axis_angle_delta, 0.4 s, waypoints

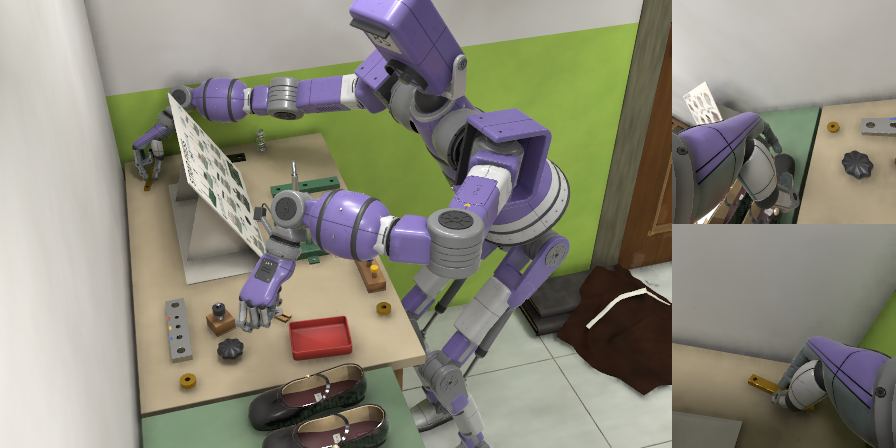R 605 -580 15, 17 38 -91, 92 -39 1, 1, tips 18 35 125, 16 58 126, 7 45 63, -10 42 56. L 603 219 142, 0 0 -100, -87 -50 0, 20, tips 17 -22 106, 17 -71 107, 6 -43 74, -10 -40 66. Base. Camera 936 1257 1155, -35 -73 -59, -89 45 -3

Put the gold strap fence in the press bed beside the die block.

right position: -0.1 0.0 0.9; rotation: 0.01 1.00 -0.02 0.7; gripper: 0.0; thumb: 0.2 1.9 -0.7; index: 0.3 -1.8 -0.7; middle: 0.0 0.0 0.0; ring: 0.0 0.1 -0.1
left position: 0.1 -0.1 0.0; index: 0.0 0.0 0.0; middle: 0.0 0.0 0.0; ring: 0.0 0.0 0.0
base: 0.0 0.0 0.0
